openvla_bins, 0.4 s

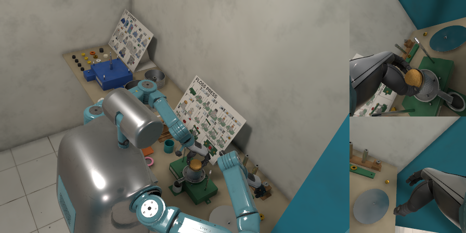R 269 294 1175, -10 74 66, 99 4 10, 80, tips 15 -1 124, 24 94 125, 7 94 125. L 104 216 1428, -10 73 68, -99 -4 -10, 51, tips 14 -10 125, 24 -76 125, 6 -75 125. Base. Camera 1264, 10 -73 -68

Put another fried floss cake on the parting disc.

128 128 128 128 128 128 213 128 128 128 128 128 128 128 128 128 128 128 128 128 128 128 134 128 138 128 128 125 128 128 122 130 128 128 128
